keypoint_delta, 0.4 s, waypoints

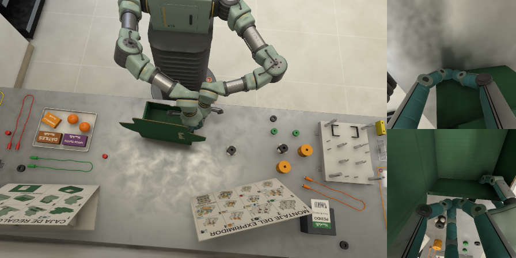R 23 1032 335, 12 98 -14, 61 4 79, 0, tips 0 -6 147, 6 4 147, -7 4 147. L 39 1129 408, -20 96 -17, 36 -9 -93, 4, tips 0 8 144, 6 0 146, -14 -7 146. Base. Camera 1149, 2 95 30, 100 -2 0

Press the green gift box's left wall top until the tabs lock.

R500508497499500501499500501t500505497i494496497m505496497 L500499500505499486495502514t500481488i472513477m530515478 B500500500
